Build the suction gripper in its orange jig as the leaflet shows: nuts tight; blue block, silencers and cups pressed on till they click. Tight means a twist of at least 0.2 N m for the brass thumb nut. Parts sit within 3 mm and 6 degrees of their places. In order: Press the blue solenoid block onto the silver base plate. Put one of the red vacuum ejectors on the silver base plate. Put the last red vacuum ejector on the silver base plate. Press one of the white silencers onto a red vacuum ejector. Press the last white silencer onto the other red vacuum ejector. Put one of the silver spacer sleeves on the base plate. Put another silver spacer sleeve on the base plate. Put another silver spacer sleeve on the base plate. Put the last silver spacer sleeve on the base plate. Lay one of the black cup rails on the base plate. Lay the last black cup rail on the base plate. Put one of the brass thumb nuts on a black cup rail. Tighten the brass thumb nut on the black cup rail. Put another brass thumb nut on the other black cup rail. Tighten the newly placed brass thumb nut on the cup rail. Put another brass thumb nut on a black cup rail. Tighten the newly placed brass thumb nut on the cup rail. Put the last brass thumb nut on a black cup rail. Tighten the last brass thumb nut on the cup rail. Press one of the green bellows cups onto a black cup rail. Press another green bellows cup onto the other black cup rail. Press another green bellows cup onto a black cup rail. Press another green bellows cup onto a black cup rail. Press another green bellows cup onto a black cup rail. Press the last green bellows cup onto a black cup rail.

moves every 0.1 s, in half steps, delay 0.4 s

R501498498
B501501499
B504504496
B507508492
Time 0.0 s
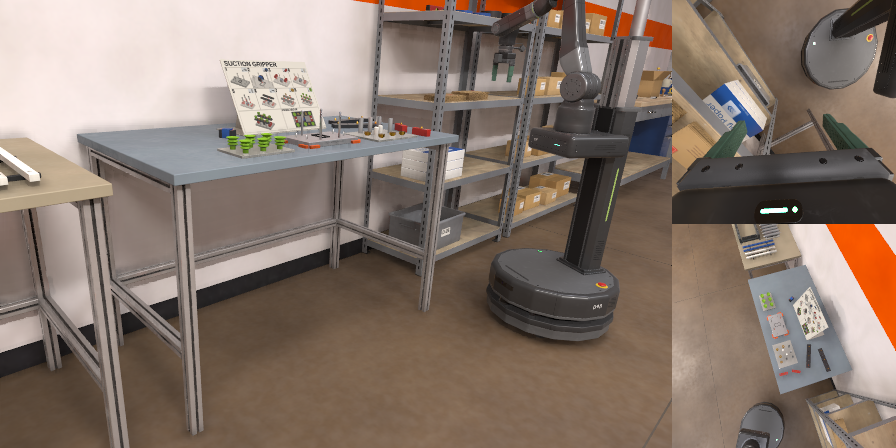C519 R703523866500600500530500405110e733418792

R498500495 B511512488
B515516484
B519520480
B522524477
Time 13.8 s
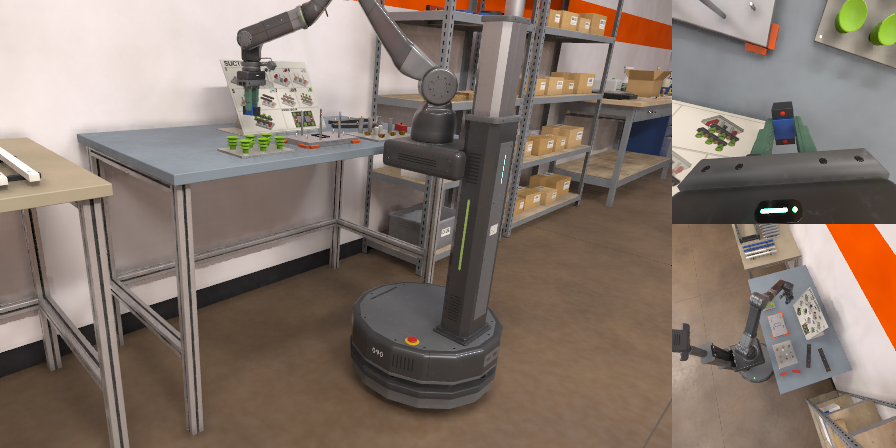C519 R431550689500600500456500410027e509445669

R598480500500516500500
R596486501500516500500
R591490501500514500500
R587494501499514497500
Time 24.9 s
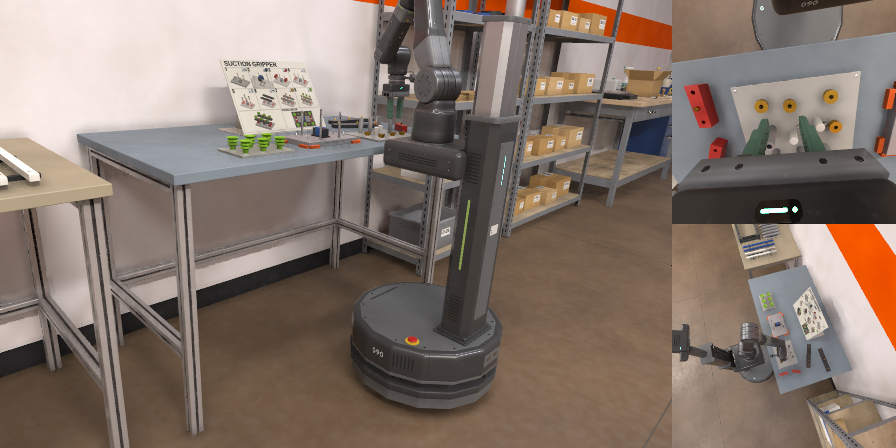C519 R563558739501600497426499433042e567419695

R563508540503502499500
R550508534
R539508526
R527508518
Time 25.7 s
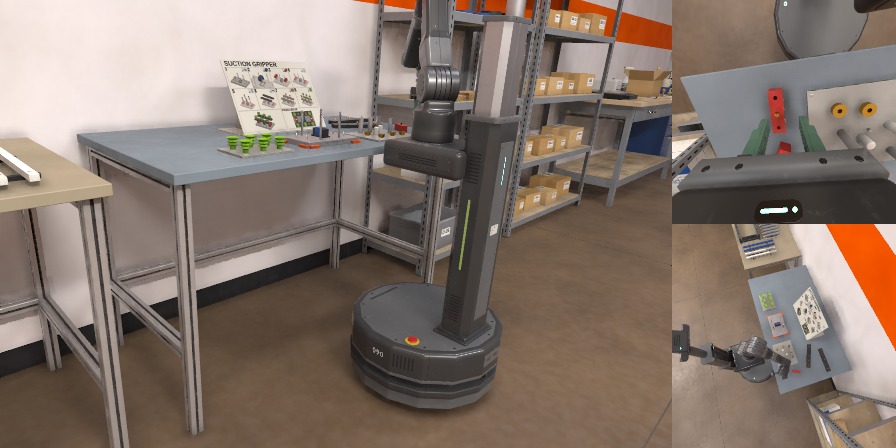C519 R591561757500600499425499434042e579423710

hold
R498500499
hold
R499500497
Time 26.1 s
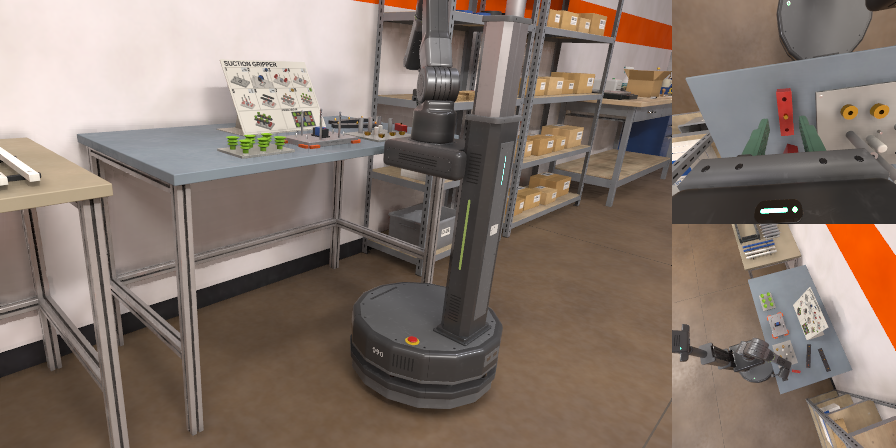C519 R593563759500600499425500434042e581425713

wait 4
R497498496
hold
hold
hold
R499512497502500501500
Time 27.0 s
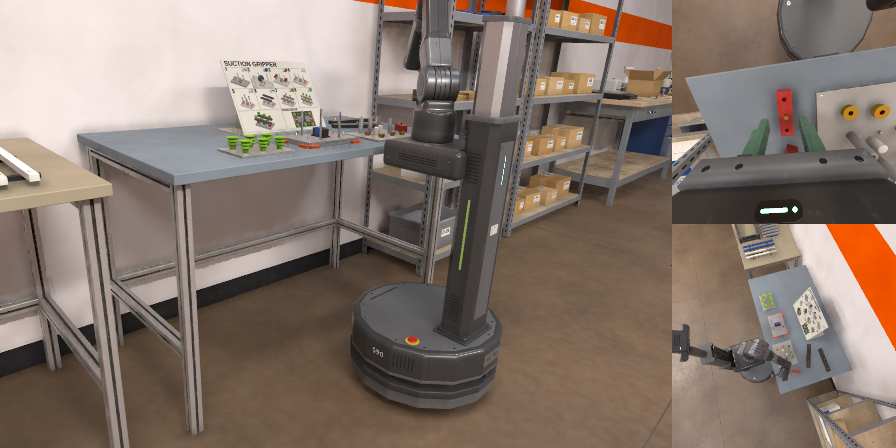C519 R593563759500600499425500434042e581425714

R497526496
R497538496
R497542496
R497534496
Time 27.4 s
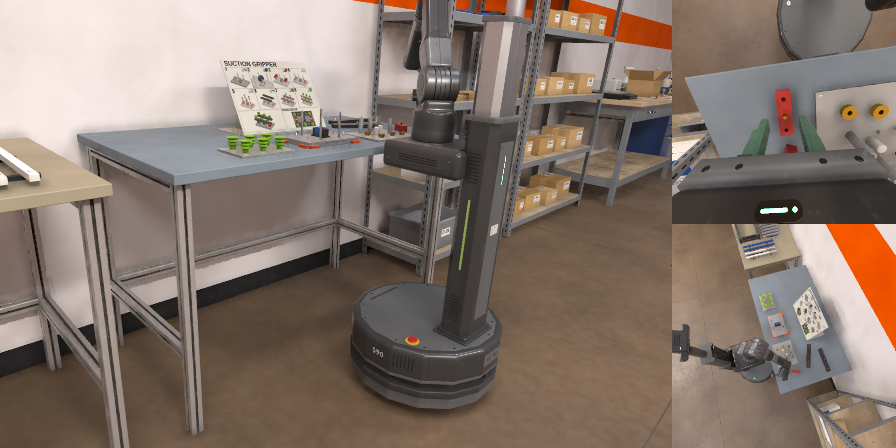C519 R593563759500600499425500434042e580425713

R498518499
R498506499
hold
hold
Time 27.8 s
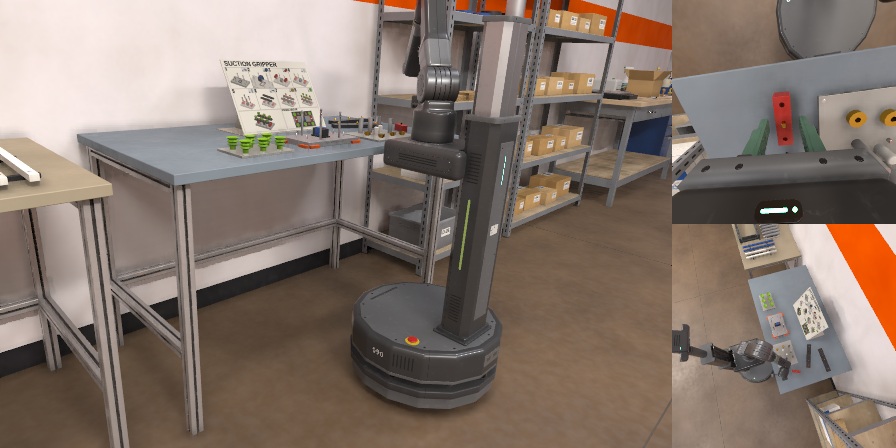C519 R592571758500600500425500434042e580428720

hold
R501498498500500500460
R501498498500500500460
R499500497500500500460
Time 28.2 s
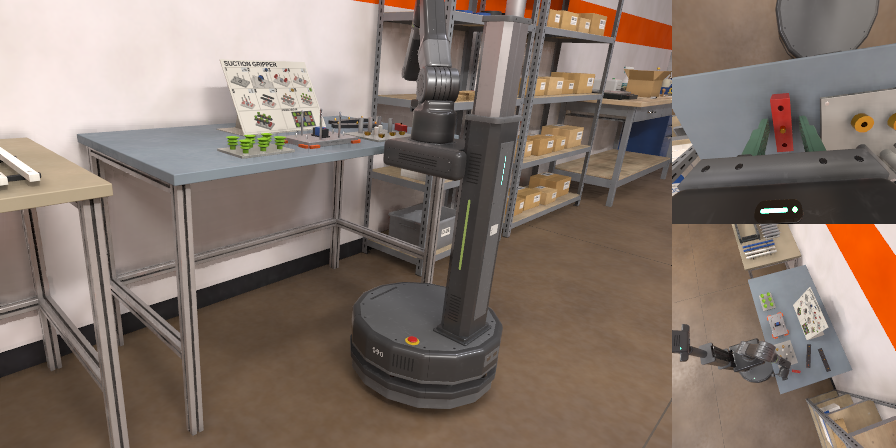C519 R592573758500600500425500434042e579430723

R499500497500500500460
hold
hold
hold
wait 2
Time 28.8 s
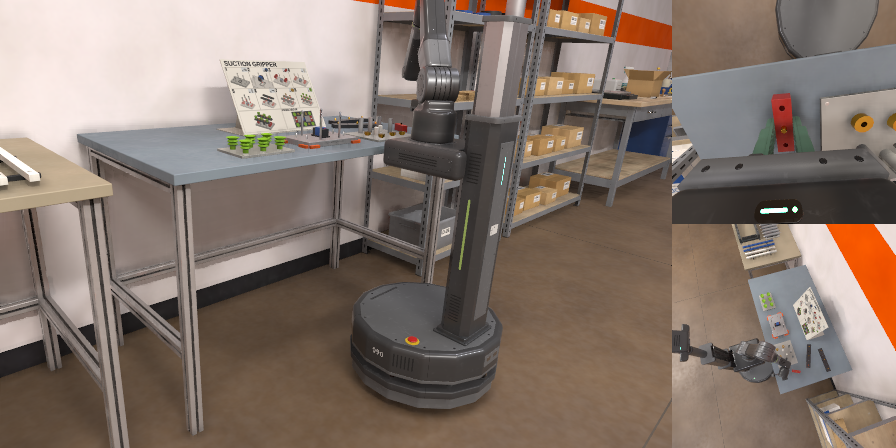C519 R592573758500600500425500434023e579430723

hold
R499480497
R497460496
R489446490
R478442482
R461444470
R444450459
R429460449
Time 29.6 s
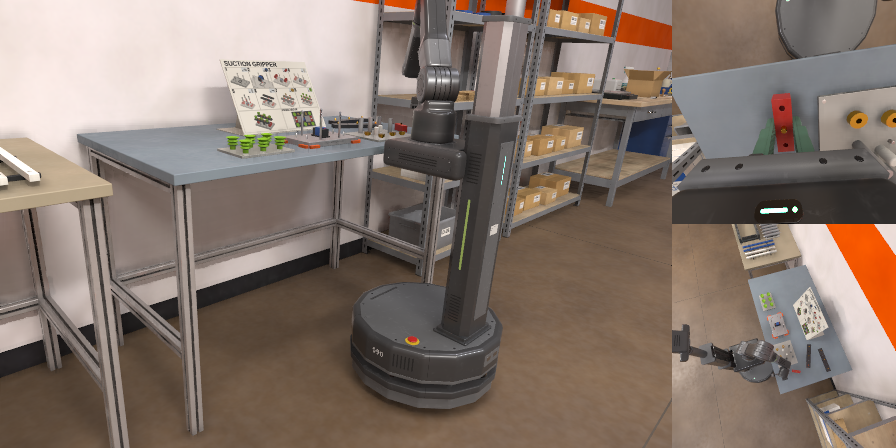C519 R592569758500600500425500434023e580428719

R421466443
R416474440
R415480438499498502500
R415484438
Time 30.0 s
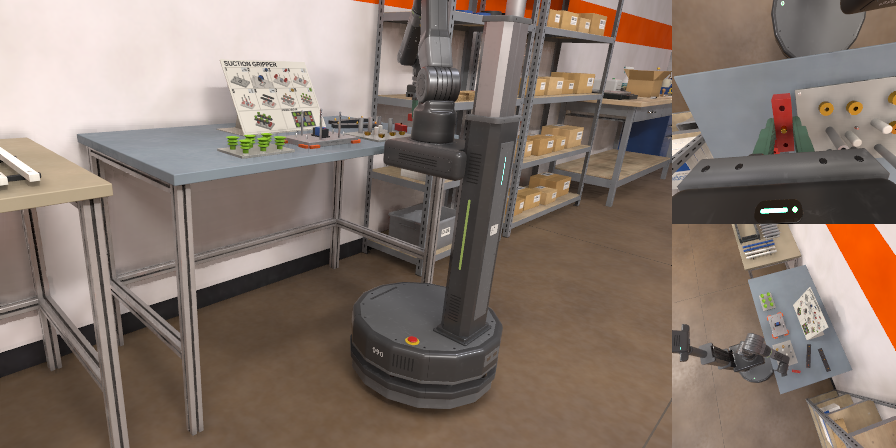C519 R584558753500600500425500434023e577420704

R416484440
R416486440499498502500
R414486439
R414486439
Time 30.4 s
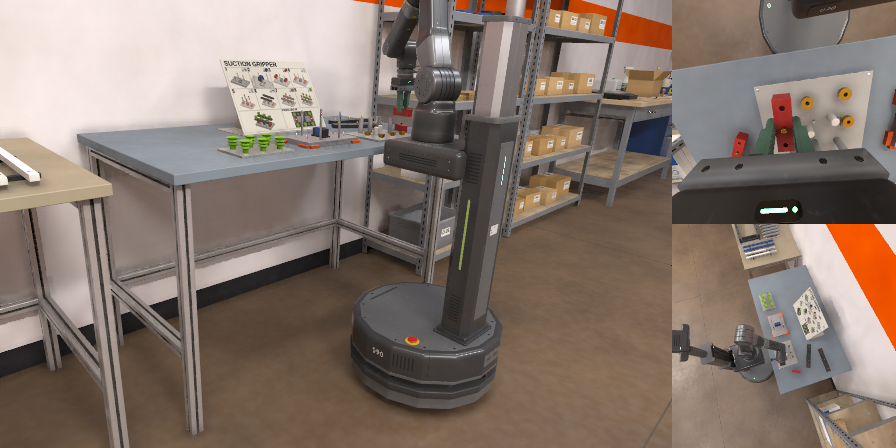C519 R566552740500600500425500434023e573416689

R416486440
R416486440499498502500
R417486438
R414488439
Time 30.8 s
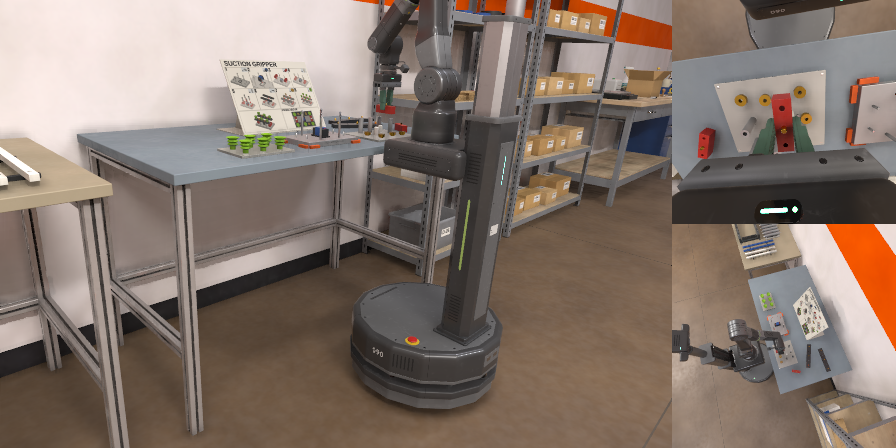C519 R548549727500600501426501433023e572415679

R414488439
R416488440
R416488440499498502500
R413490441
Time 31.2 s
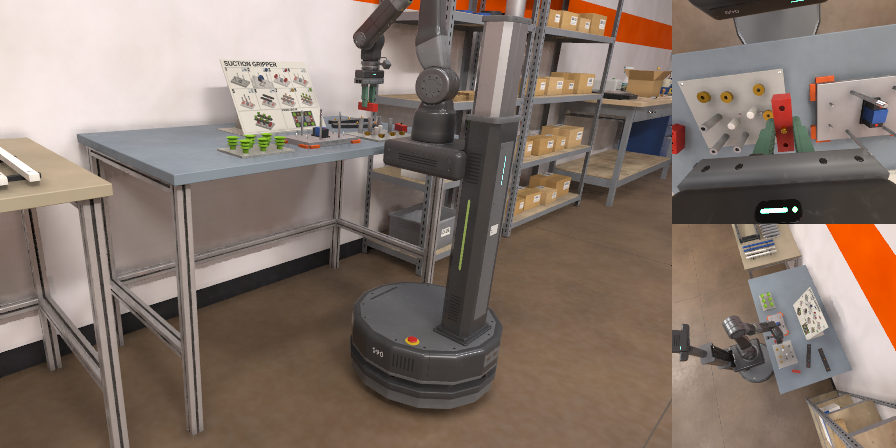C519 R530546714500600501426501433023e570414673

R413492441
R416494440497498501500
R416494440
R420498445
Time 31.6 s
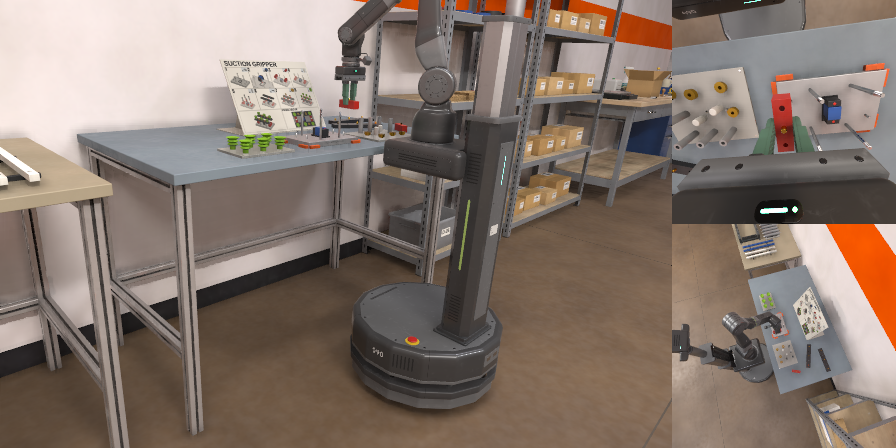C519 R512543701500600501427501432023e565415670

R425500449
R436504455
R445510462
R459522471
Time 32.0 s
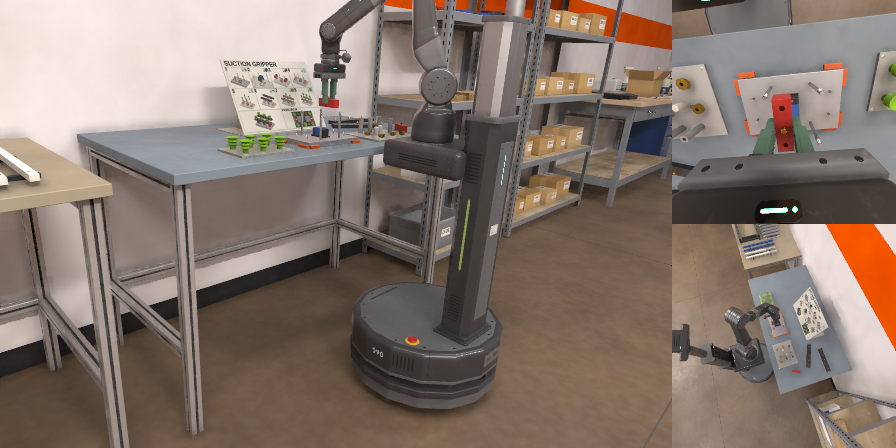C519 R493542688500600501427500431023e555417667

R469534478
R480544486500498500500
R487550491
R494548495
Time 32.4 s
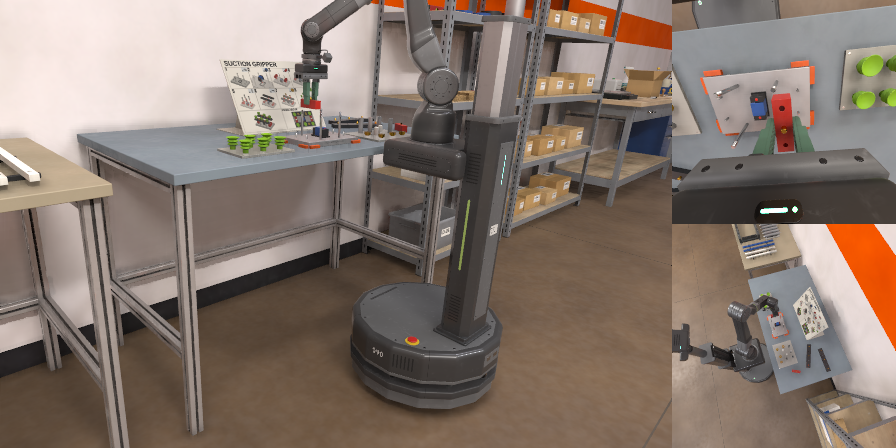C519 R479543678500600500427500431023e545421664

R499544497
R503534499
R502524501
R502514501
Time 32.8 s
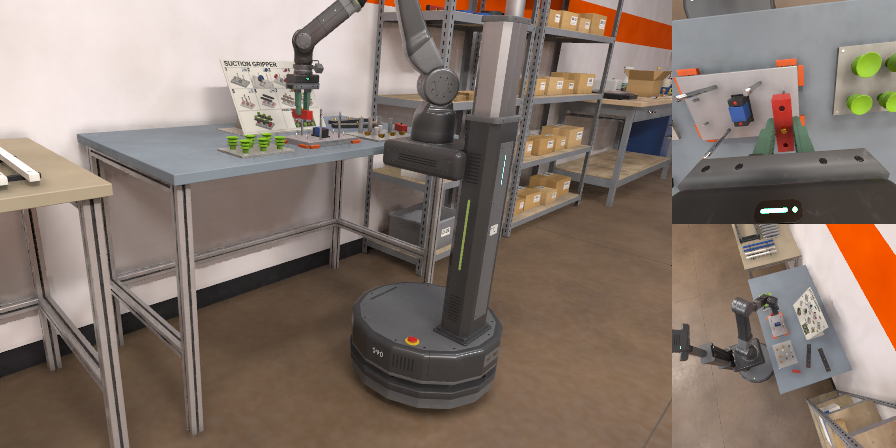C519 R473552674500600500428501431023e535425662

R504508502
R504506502
R502504501
hold
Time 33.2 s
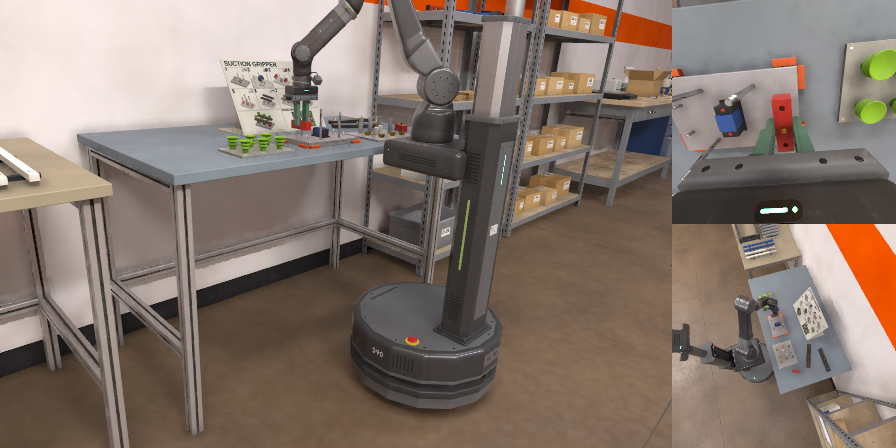C519 R473561674500600500428500431023e529429661

R503500499
hold
hold
hold
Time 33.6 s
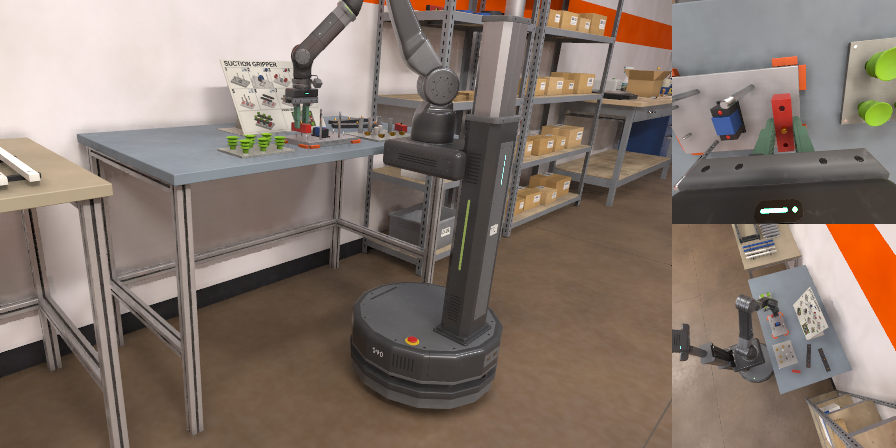C519 R473562674500600500428500431023e527430661

hold
hold
R504496502
R505496503
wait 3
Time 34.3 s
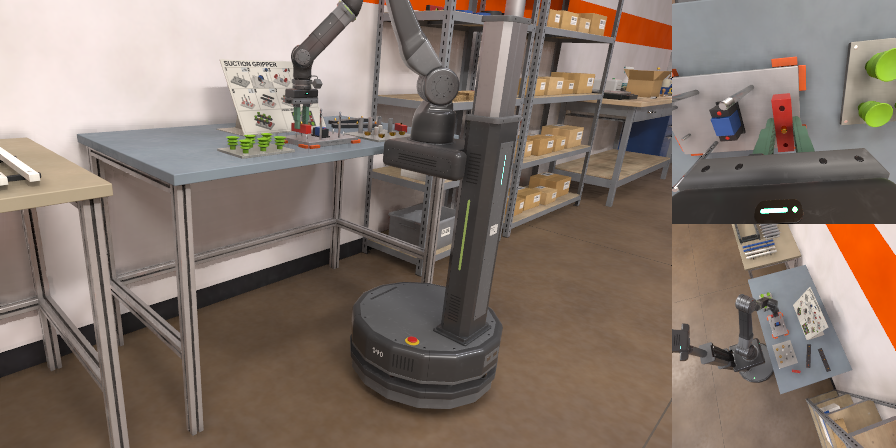C519 R473563674500600500428500431023e527430661

R502502501
R502506501499500502500
hold
R504500502
hold
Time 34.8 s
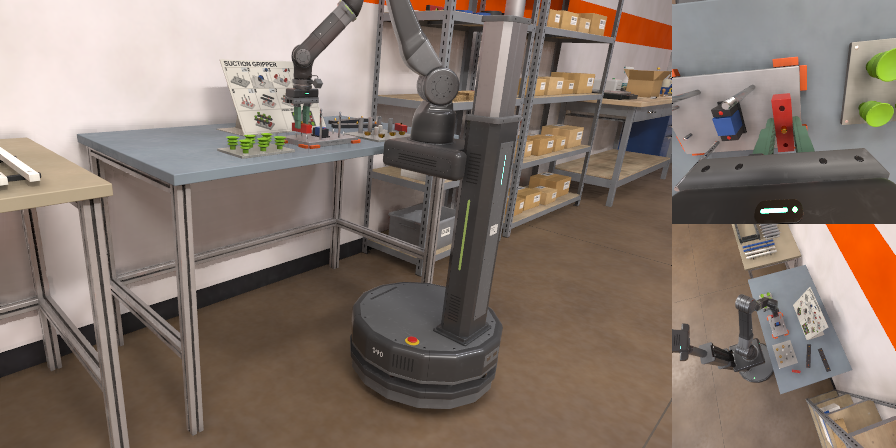C519 R473563674500600500428500431023e528430661

hold
hold
hold
hold
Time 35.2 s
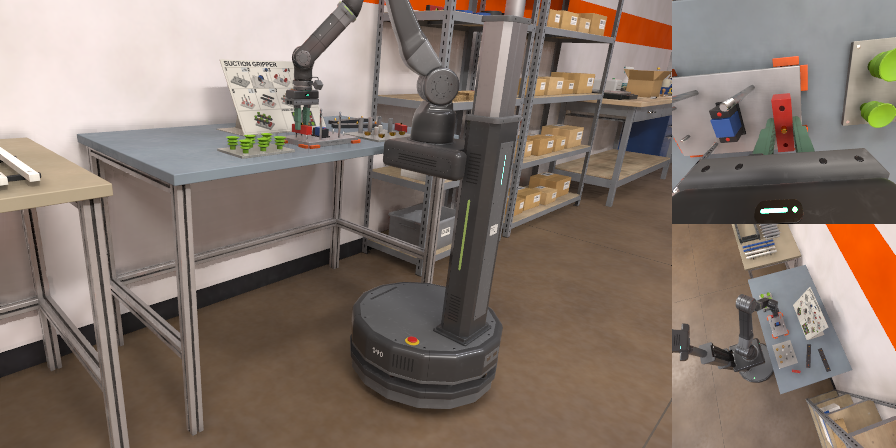C519 R473564675500600500428500431023e527430661

R502502501
R502508501
R502510501
R502510501
R503510499
R503510499
R502510501
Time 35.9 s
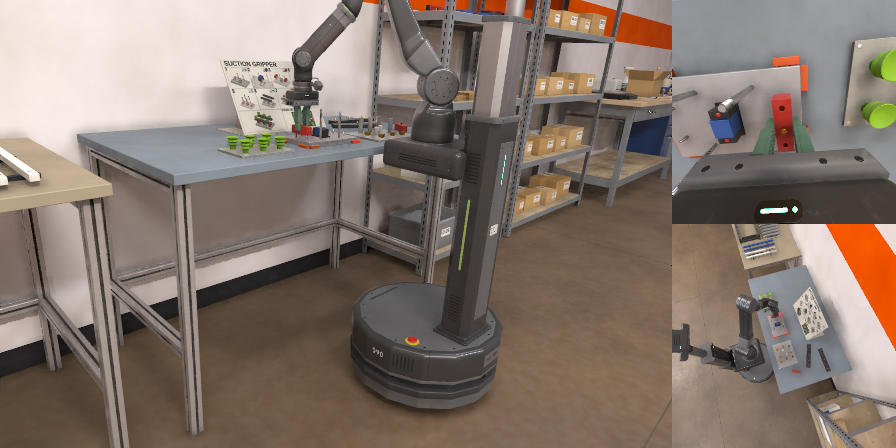C519 R473565675500600500428500431023e526431661

R502506501
hold
hold
R502500501500500500519
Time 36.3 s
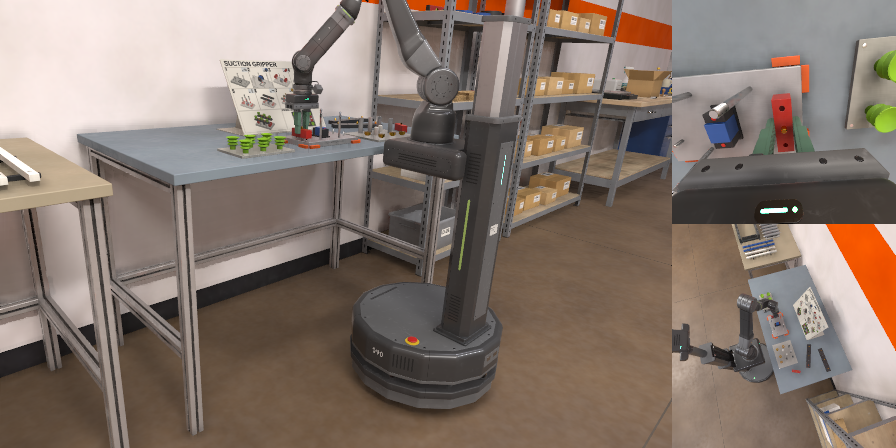C519 R473567674500600500428500431023e524432661

hold
hold
hold
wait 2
R503486499
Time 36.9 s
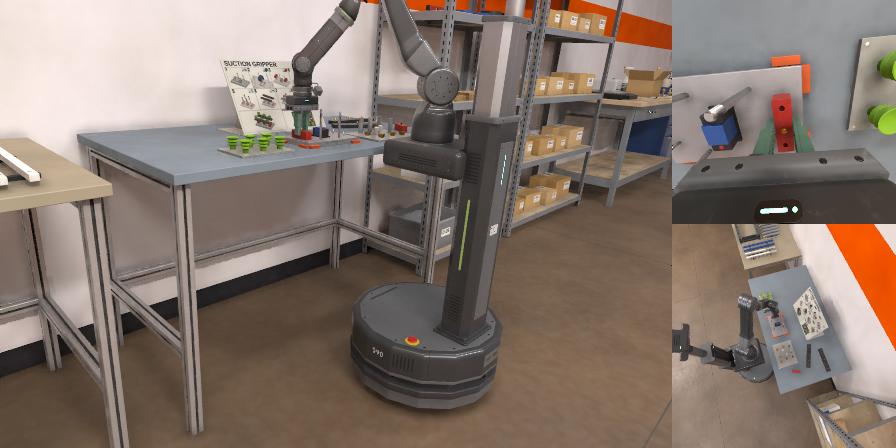C519 R473568675500600500428500431023e523432661

R503460499
R506446505
R515454514500502500500
R527470527
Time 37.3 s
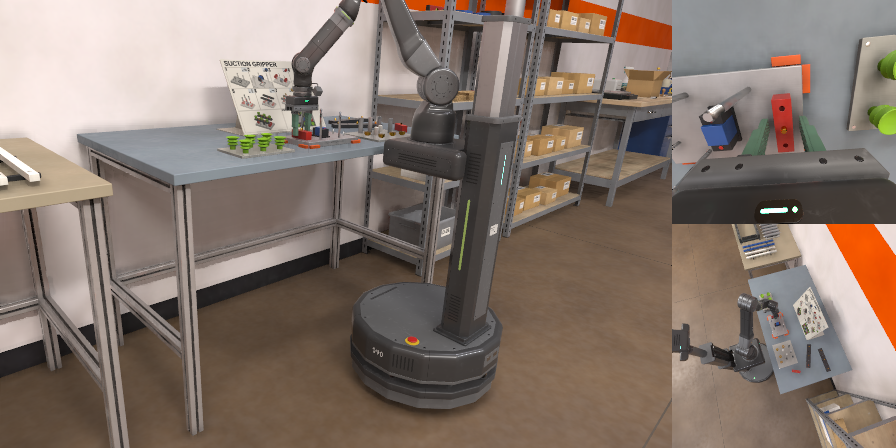C519 R473568675500600500428500431042e523433661

R539480542500504500500
R553486555500508500500
R565492568500508500500
R572496576500508500500
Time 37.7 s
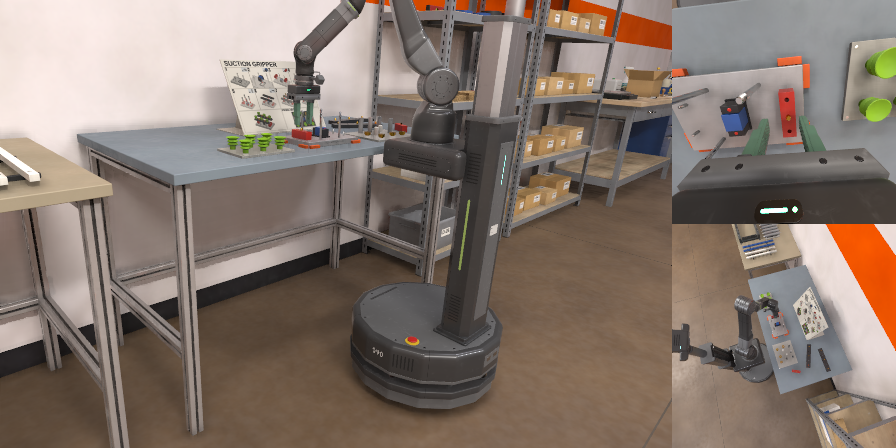C519 R475559676499600500427500431042e530428662

R574498577501510498500
R574498577501510498500
R574498577502510501500
R574498577502510501500
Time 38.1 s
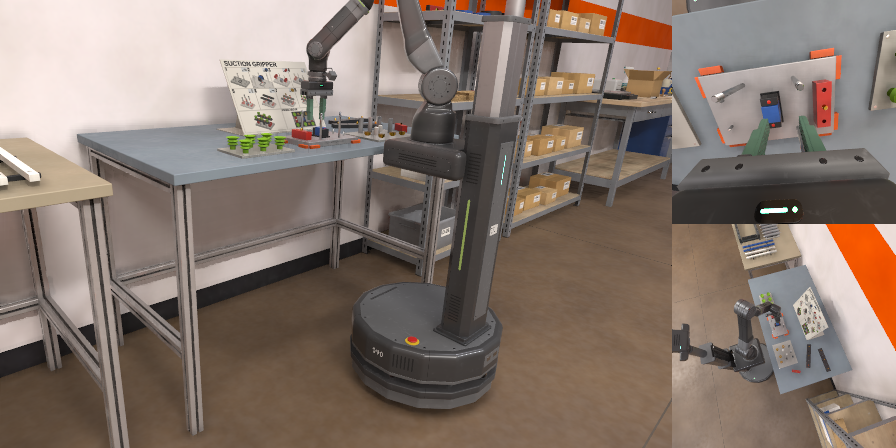C519 R487556689499600500424499435042e538424668

R572498576501508498500
R572498576501508498500
R572500576503510499500
R574500577503510499500
